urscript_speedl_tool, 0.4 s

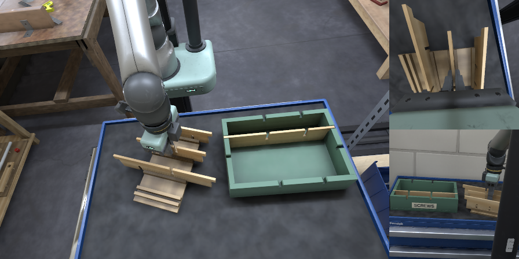R -132 549 305, 0 100 1, 29 -1 96, 5. Camera 596, -10 83 54, 99 12 0

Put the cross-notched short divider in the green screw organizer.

speedl(in_tool([-0.021, 0.006, -0.153, 0.00, 0.00, 0.07]), a=5)
rq_move(255)
